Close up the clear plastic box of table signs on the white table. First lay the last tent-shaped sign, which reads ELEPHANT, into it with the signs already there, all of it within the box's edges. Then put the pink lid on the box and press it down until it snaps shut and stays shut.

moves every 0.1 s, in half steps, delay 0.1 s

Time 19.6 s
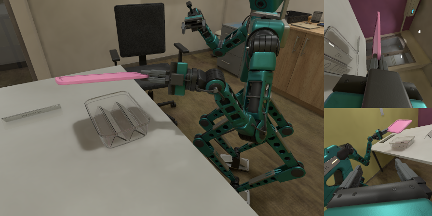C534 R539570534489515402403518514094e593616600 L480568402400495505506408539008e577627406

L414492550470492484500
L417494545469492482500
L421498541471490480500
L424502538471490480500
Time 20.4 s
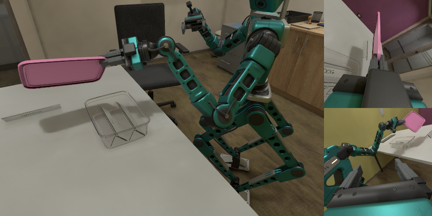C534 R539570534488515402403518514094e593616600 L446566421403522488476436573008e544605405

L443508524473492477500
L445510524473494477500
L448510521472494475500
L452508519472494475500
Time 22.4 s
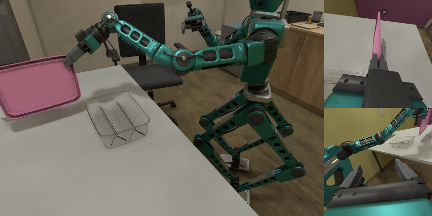C534 R539570534489515402403518514094e593616600 L414575432426553458455508589008e519577435

L495542507505510503500
L495534509
L495526509502502500500
L494514513500506500500
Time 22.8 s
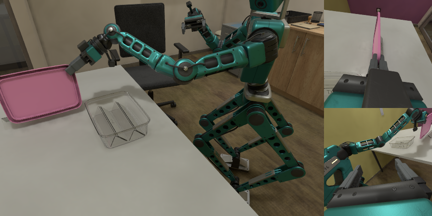C534 R539570534489515402403518514094e593616600 L413583434423552464460505592008e520582434

L493508511500510500500
L495502505500516502500
L496500503500522500500
L498500498500526500500
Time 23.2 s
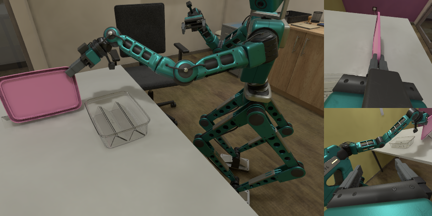C534 R539570534489515402403518514094e593616600 L412585436420552471469504595008e521584431

L497500496500530500500
L498500498498530500500
L498500500496528501500
L500500502494528501500
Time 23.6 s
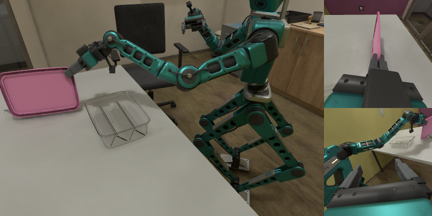C534 R539570534489515402403518514094e593616600 L411585435415552489490506599008e523585425

L500502502494530499500
L499500504494530499500
L499500504494528501500
L501500504492528501500
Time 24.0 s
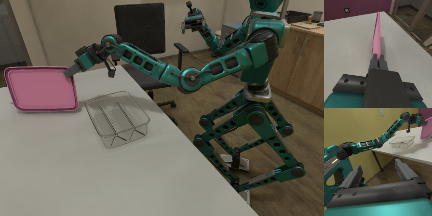C534 R539570534489515402403518514094e593616600 L411585436415552506513510599008e524585421

L501502506492528501500
L503502510492530501500
L505502507492530501500
L505502505492528503500
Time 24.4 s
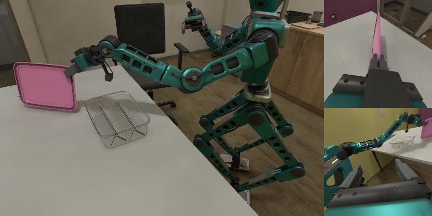C534 R539570534489515402403518514094e593616600 L411585438418553521534516593008e525584419

L505502509492528503500
L508502511492528503500
L510502511492528503500
L511502509492528503500
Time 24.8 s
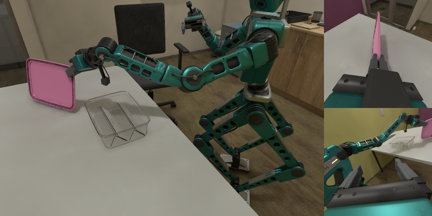C534 R539570534489515402403518514094e593616600 L413586439422552535552522582008e524582419

L511502509495530505500
L512504511495530505500
L513502508496528503500
L517502508498528500500
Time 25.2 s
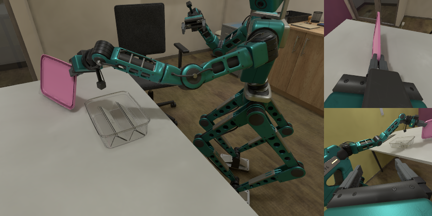C534 R539570534489515402403518514094e593616600 L415586442431552549569527567008e523579420

L519500509498530500500
L524500513498530500500
L528498514500528502500
L528500512500526500500
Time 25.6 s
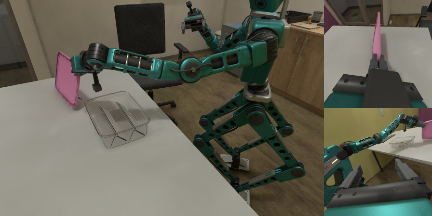C534 R539570534489515402403518514094e593616600 L420586444443553563582528550008e522574422

L526500511500522500500
L522500511500516500500
L515500504500510500500
L506500501
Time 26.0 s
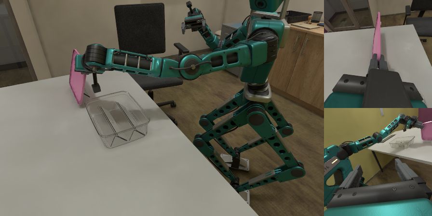C534 R539570534489515402403518514094e593616600 L425586446453552571588528538008e522572422

hold
hold
L506500503500502500500
L513500506500504500500
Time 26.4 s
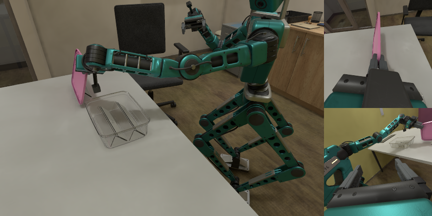C534 R539570534489515402403518514094e593616600 L426586447454552572589528536008e522573422

L526502511500508498500
L536500515502510498500
L545500520502508500500e525550464
L554500523500506500500e531554459
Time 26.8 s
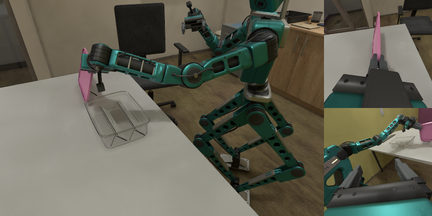C534 R539570534489515402403518514094e593616600 L433586450458552574591528532008e525582417

L560500526500506500500
L560498526
L562500526
L560500528502500500500
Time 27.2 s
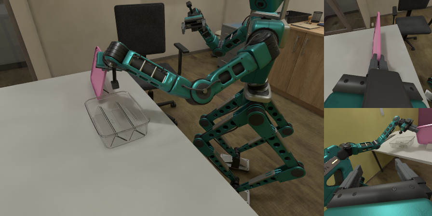C534 R539570534489515402403518514094e593616600 L446587456459552575591528530008e533593409

L558498528500498498500
L554498527500498500500
L550500526500498500500
L546500524502498500500
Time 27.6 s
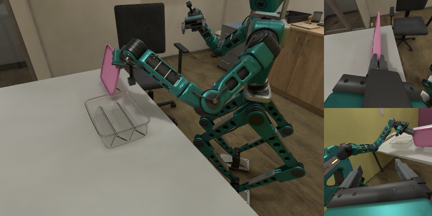C534 R539570534489515402403518514094e593616600 L458586462457552573590529533008e540598403

L537498519502498498500
L528496514500498498500
L517494510500498500500
L508492503
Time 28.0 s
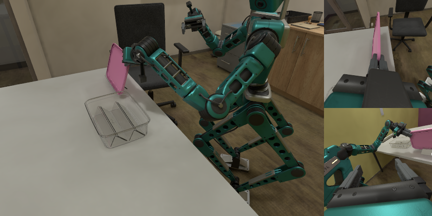C534 R539570534489515402403518514094e593616600 L465586465455552572589528535008e544600401

L500494498
L495494497500500500500
L496496499
hold
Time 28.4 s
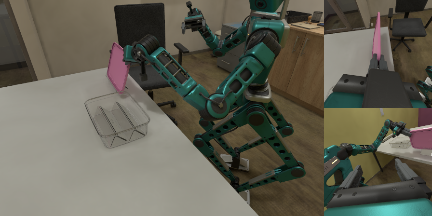C534 R539570534489515402403518514094e593616600 L464585465455553572590528535008e543599401

hold
L498490500
L498478500
L500464498502498500500
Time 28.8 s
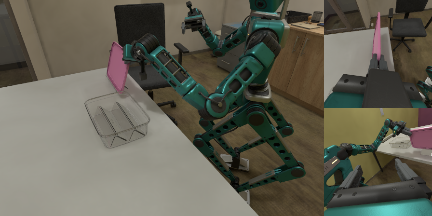C534 R539570534489515402403518514094e593616600 L464582465455552572589528535008e542598401

L503454494504496499500
L513452488508494501500
L522458481514490500500
L533472473522486499500
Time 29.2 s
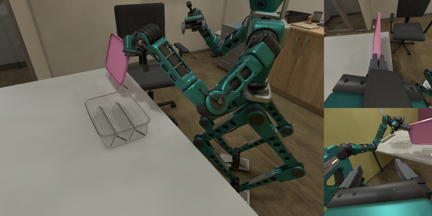C534 R539570534489515402403518514094e593616600 L466574463452549573588526540008e541596400

L540482466526484498500
L545490462530482496500
L547494459532482496500
L546496455532482498500
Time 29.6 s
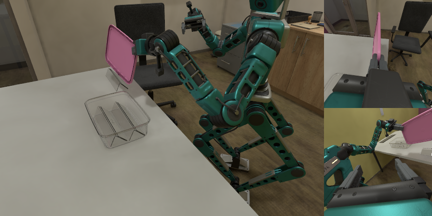C534 R539570534489515402403518514094e593616600 L476570454442533575581513557008e556604393

L546496451532482498500
L544498450532482496500
L543500448532482496500
L545502443532482498500
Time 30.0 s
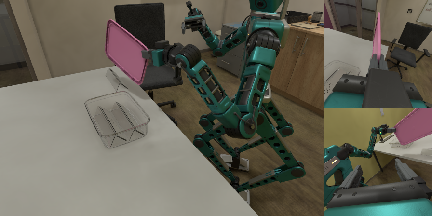C534 R539570534489515402403518514094e593616600 L485569445433518572573499568008e566614395

L545502441534484497500
L543504442534486497500
L540506440534486495500
L540508438534484495500
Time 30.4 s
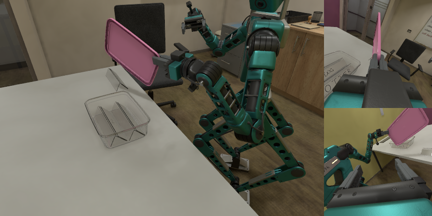C534 R539570534489515402403518514094e593616600 L497570430424501565563477574008e581628405

L542510436534486495500
L542510434536486497500
L539512432536486497500
L539516432536488495500e528520543
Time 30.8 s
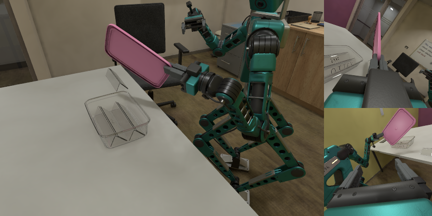C534 R539570534489515402403518514094e593616600 L506572415417487554553456572008e591634415

L539520430536488495500
L539522430536488495500
L539524430533490493500
L539528430533490493500
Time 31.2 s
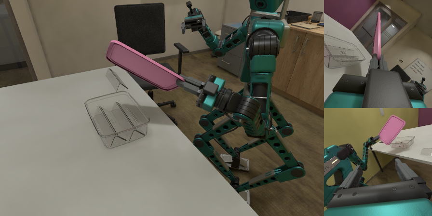C534 R539570534489515402403518514094e593616600 L515576400412478542545436562008e597637422

L539530430535490493500
L539534432535490491500
L539538432533490491500
L538544434533490491500
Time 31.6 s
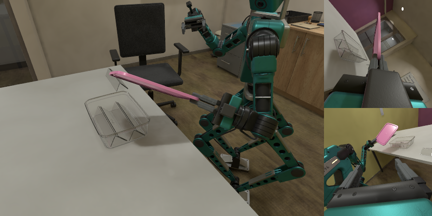C534 R539570534489515402403518514094e593616600 L524584385408474528536419546008e603637425

L538548436535492489500
L538554440535492487500
L541558442533492488500
L541562446532492486500
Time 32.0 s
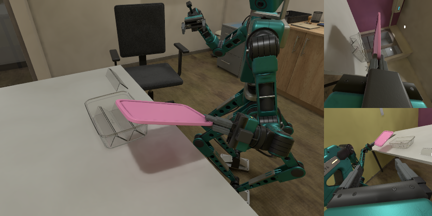C534 R539570534489515402403518514094e593616600 L533596371404477516527407525008e609637427

L540566450532492486500
L535564457528494486500
L530556466522496487500
L521542477517496490500
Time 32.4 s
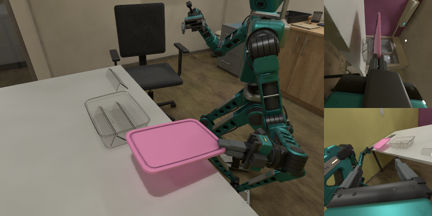C534 R539570534489515402403518514094e593616600 L541609362401485507516401505008e615635427

L515528488511496494500
L507514495506498497500
hold
hold
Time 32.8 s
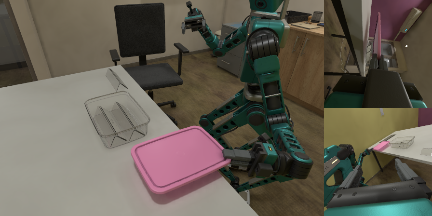C534 R539570534489515402403518514094e593616600 L544613360401488505512401500008e617635427

L498498500
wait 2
L500504500
L500510502
L499518504500500498500
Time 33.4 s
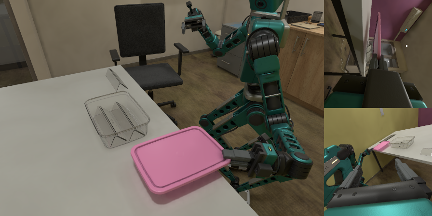C534 R539570534489515402403518514094e593616600 L543614360401487505513401500008e616635428

L499524504499500494500
L499528504499502492500
L501530504499502490500
L500524502501500490500
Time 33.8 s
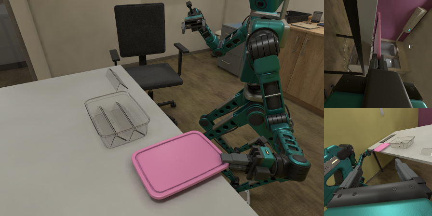C534 R539570534489515402403518514094e593616600 L543620361400493506507400501008e618635428

L500518500501500490500
L500514500501500490500
L500508500499500494522
L500504500499500496500
